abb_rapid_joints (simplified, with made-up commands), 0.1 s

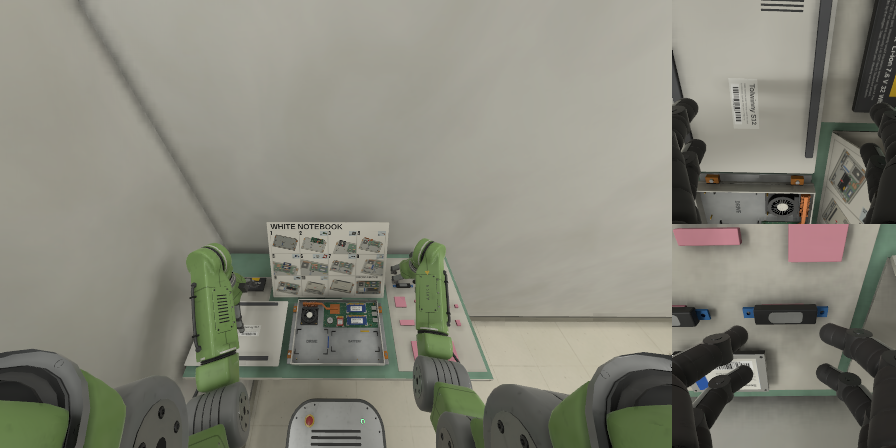R joints 9 -2 28 78 148 108 46, 547 -263 55, 26 0 -97, -1 100 0, 54, tips 18 -35 146, 18 35 146, -18 35 147, -18 -35 147. L joints 18 -28 61 78 124 143 -74, 407 304 118, 0 0 -100, 100 0 0, 126, tips 18 74 147, 18 -74 147, -18 -74 147, -18 74 147. Torso joints 830. Base. Camera 113 1 826, 68 0 -74, 0 -100 0
T_ROB_R: MoveAbsJ [9.4,-1.8,27.6,77.7,148.1,107.5,45.8], v10, fine, tool0;
T_ROB_R: g_MoveTo 54.1;
T_ROB_R: Set_thumb [18.4,-34.8,146.3];
T_ROB_R: Set_index [18.4,35.3,146.4];
T_ROB_R: Set_middle [-18.4,34.7,146.9];
T_ROB_R: Set_ring [-18.4,-34.8,147.0];
T_ROB_L: MoveAbsJ [18.2,-27.8,60.8,77.7,124.0,143.1,-74.3], v10, fine, tool0;
T_ROB_L: g_MoveTo 126.1;
T_ROB_L: Set_thumb [18.4,74.0,146.6];
T_ROB_L: Set_index [18.4,-74.1,146.5];
T_ROB_L: Set_middle [-18.4,-74.1,146.5];
T_ROB_L: Set_ring [-18.4,74.1,146.5];
Set_torso [829.8];
Set_base [0.0,0.0,0.0];

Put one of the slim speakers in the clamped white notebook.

T_ROB_R: MoveAbsJ [9.5,-1.5,27.1,77.3,148.8,106.9,46.5], v20, fine, tool0;
T_ROB_R: g_MoveTo 54.4;
T_ROB_R: Set_thumb [18.4,-34.6,146.2];
T_ROB_R: Set_index [18.4,35.8,146.6];
T_ROB_R: Set_middle [-18.4,35.1,146.9];
T_ROB_R: Set_ring [-18.4,-35.1,147.0];
